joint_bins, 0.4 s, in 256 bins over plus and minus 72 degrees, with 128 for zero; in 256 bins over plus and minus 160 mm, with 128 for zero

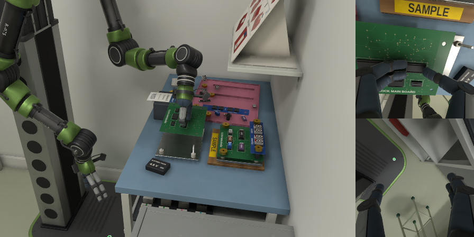R joints 1 -37 91 20 -71 31, 146 -205 602, 26 -13 -96, 70 -65 28, 126, tips 0 -75 146, 12 74 147, -12 74 147. L joints -32 14 93 33 -84 125, 473 -96 873, 0 0 -100, -1 -100 0, 28, tips 0 23 129, 12 -22 130, -12 -22 130. Torso joints 646. Base. Camera 598 -1119 1503, -12 85 -51, 99 15 2

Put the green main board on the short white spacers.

128 128 128 128 128 128 255 128 128 128 128 128 128 128 128 128 128 128 128 128 128 128 26 128 128 128 128 128 128 128 128 128 128 128 128 128
